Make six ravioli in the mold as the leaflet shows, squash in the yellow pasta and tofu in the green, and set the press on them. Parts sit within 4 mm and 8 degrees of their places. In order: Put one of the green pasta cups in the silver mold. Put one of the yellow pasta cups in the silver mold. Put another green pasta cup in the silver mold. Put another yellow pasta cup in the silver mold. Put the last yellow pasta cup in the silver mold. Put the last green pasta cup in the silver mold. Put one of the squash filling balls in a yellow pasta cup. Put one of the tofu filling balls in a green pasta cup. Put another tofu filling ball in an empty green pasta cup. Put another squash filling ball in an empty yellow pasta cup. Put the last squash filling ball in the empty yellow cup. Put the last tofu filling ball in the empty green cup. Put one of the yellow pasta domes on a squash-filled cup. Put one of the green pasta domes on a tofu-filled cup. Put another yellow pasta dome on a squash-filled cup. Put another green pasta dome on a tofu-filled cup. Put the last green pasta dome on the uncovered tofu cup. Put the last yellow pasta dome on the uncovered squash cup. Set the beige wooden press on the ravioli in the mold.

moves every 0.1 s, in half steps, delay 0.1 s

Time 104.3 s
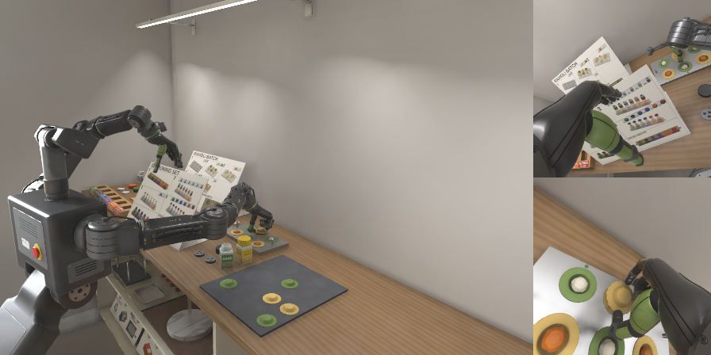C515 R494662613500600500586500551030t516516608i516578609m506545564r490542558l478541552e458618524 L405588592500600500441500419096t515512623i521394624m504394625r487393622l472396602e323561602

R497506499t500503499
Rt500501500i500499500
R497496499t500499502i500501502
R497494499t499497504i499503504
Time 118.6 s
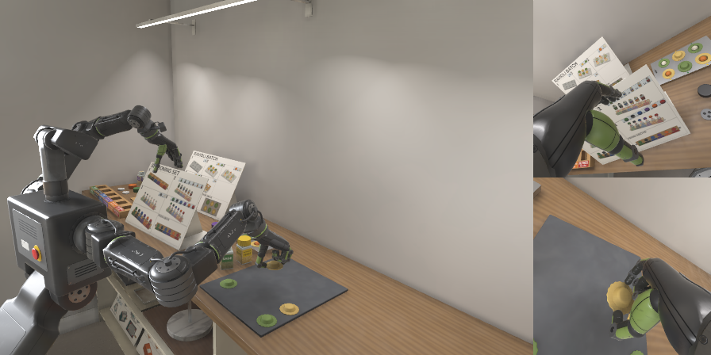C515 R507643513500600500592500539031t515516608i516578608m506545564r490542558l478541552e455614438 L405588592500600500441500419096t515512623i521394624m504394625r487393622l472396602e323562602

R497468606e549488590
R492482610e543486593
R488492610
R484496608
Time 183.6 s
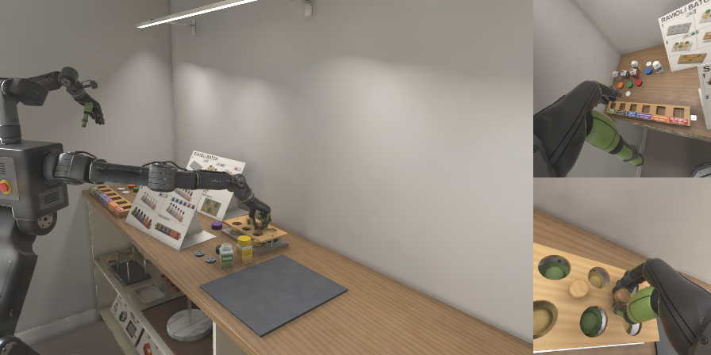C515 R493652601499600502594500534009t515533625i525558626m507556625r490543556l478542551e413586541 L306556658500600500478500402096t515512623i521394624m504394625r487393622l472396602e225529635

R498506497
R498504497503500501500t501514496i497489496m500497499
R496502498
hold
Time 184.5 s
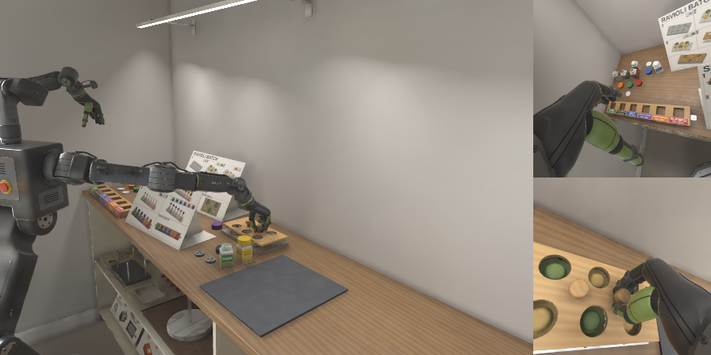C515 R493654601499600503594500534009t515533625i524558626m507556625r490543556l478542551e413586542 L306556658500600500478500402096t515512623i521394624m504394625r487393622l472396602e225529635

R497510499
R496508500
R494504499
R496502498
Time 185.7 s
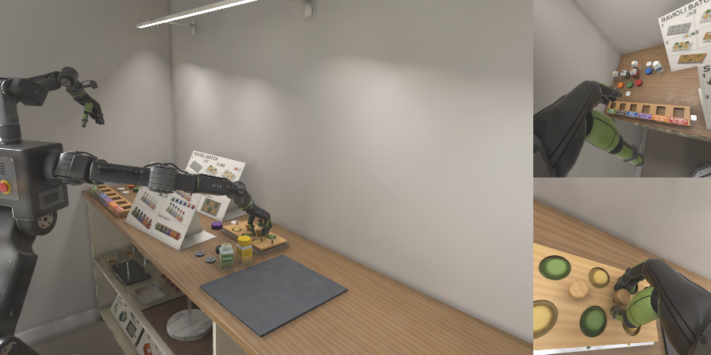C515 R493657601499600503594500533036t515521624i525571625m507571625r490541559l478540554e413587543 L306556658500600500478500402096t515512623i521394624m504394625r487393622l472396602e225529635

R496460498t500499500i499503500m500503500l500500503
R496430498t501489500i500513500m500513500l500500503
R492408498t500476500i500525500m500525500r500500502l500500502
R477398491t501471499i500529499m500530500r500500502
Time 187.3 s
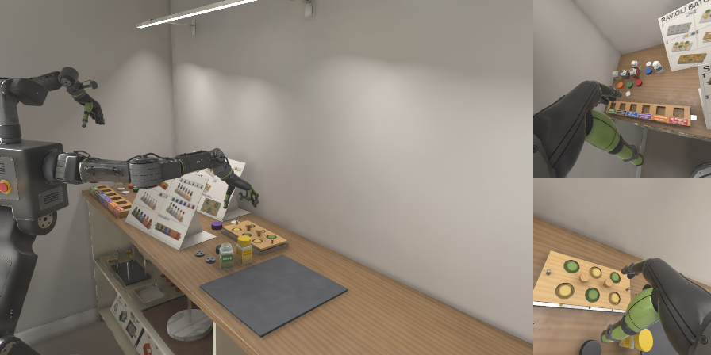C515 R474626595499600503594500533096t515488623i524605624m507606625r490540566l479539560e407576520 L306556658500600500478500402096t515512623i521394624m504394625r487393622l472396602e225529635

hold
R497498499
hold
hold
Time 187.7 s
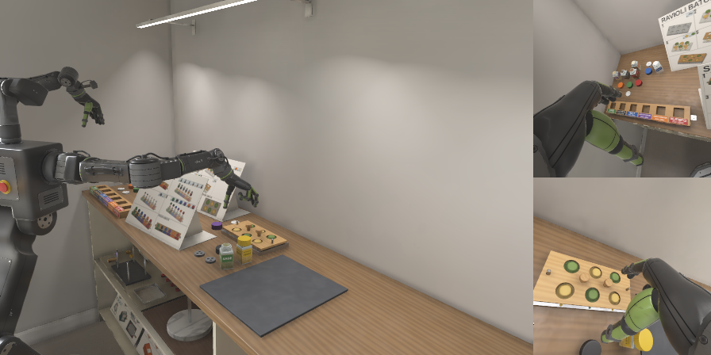C515 R474626595499600503594500533096t515488623i524605624m507606625r490540566l479539560e407576520 L306556658500600500478500402096t515512623i521394624m504394625r487393622l472396602e225529635

hold
hold
hold
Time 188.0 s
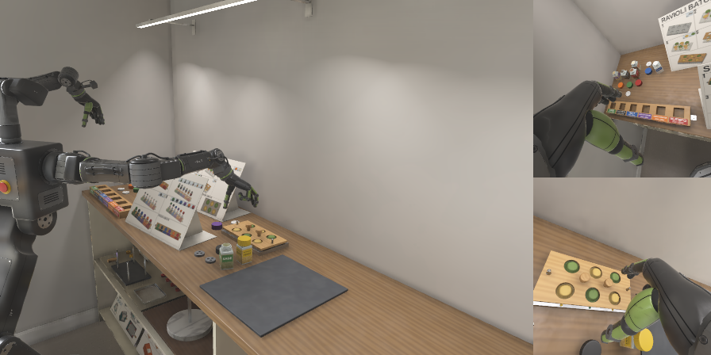C515 R474626595499600503594500533096t515488623i524605624m507606625r490540566l479539560e407576520 L306556658500600500478500402096t515512623i521394624m504394625r487393622l472396602e225529635

hold
hold
hold
hold
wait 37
done
